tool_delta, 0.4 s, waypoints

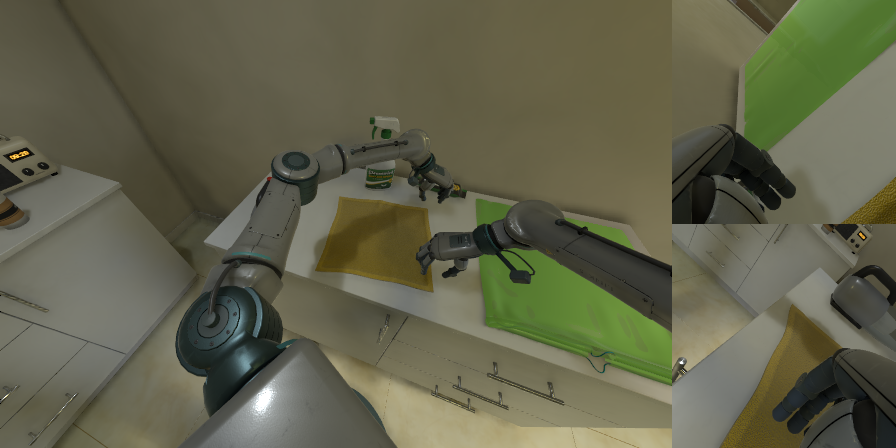R 249 498 287, 1 100 1, -96 0 28, 36, tips 15 22 122, 21 73 123, 4 73 123, -12 74 120, -27 74 107. L 318 493 555, 7 98 17, -99 4 16, 36, tips 15 -22 122, 21 -73 123, 4 -73 123, -12 -73 120, -28 -76 108. Camera 565, 0 74 67, 100 0 0

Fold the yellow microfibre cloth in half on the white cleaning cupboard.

R501501545500500491501t500500500i500500500m500500500r500500500l500500500 L514506551501499507499t500500500i500500500r500500500l500500500
